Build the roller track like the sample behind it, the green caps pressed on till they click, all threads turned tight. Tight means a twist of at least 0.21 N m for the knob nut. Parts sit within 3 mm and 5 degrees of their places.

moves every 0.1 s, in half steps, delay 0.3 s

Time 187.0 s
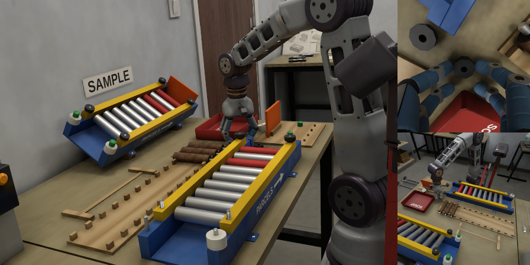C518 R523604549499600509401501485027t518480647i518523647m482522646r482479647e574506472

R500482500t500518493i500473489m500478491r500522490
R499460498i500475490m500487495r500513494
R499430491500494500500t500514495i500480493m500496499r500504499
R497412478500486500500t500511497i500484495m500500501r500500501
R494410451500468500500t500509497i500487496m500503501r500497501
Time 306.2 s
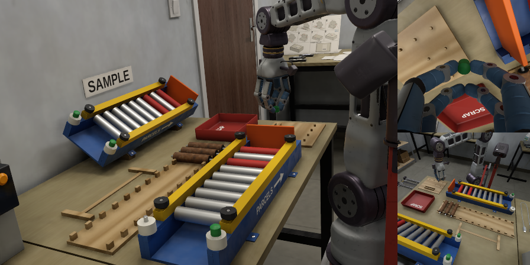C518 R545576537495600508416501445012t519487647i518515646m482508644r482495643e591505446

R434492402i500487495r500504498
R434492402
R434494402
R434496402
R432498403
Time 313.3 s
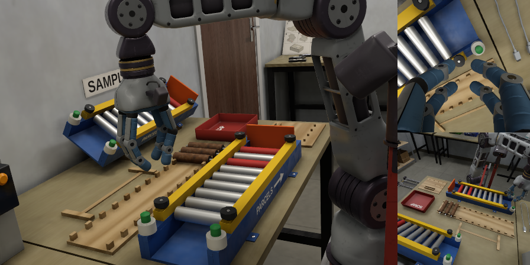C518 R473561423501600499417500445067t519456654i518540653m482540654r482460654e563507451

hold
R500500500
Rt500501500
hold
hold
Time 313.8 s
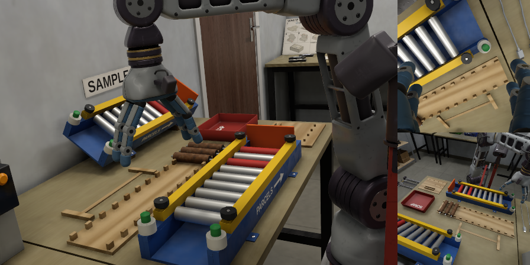C518 R475559425501600499417500445126t519425646i518574647m482574647r482426647e565507451

hold
hold
hold
hold
hold
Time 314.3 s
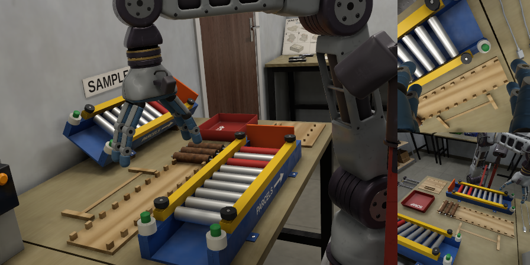C518 R475559425501600499417500445126t519426646i518574647m482574647r482426647e565507451

hold
hold
hold
hold
hold
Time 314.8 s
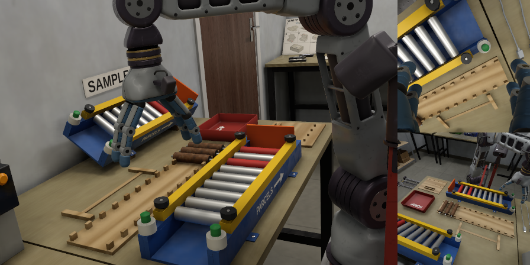C518 R475559425501600499417500445126t519426646i518574647m482574647r482426647e565507451

done
